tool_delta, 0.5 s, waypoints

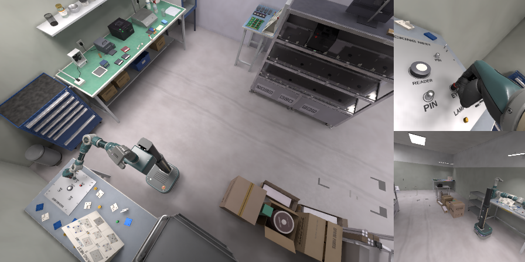R -1280 1691 261, -31 93 -18, -91 -34 -22, 0, tips 21 44 80, 17 49 125, 6 44 75, -10 40 66, -23 38 60. Base. Camera 2585, 1 91 42, 100 -1 0

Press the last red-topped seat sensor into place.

R500509485502499500500t500500500i501498499m500500500r500500500l500500500 B501500500
